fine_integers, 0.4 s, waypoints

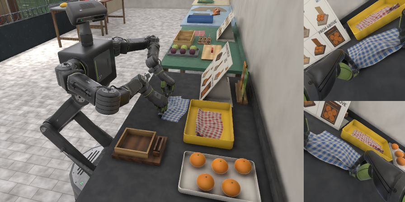R 436 -7 28, 0 17 -98, 100 9 1, 0, tips 16 38 124, 16 53 125, 6 45 63, -11 43 56, -22 41 51. L 414 179 25, 2 -17 -99, -99 -10 0, 0, tips 16 -37 123, 17 -52 124, 7 -44 64, -10 -43 57, -22 -41 52. Base. Camera 753 -1001 711, -30 81 -51, 94 34 -2
43560,-651,2771,-20338,-22293,-1927,0,1565,3844,12415,1636,5339,12533,641,4532,6337,-1054,4292,5616,-2212,4123,5109,41405,17882,2529,22449,-20224,1956,0,1596,-3730,12342,1678,-5173,12389,689,-4421,6444,-998,-4276,5695,-2176,-4137,5186,0,0,0

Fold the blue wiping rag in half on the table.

43549,-642,2770,-20337,-22295,-1928,0,1626,4709,12111,1814,4571,12226,638,4553,6203,-1007,4268,5631,-2171,4116,5113,41395,17889,2529,22450,-20223,1955,3059,1496,-1530,12441,1503,-7878,12565,616,-4362,7299,-998,-4076,6195,-2139,-3962,5840,24,-29,-2
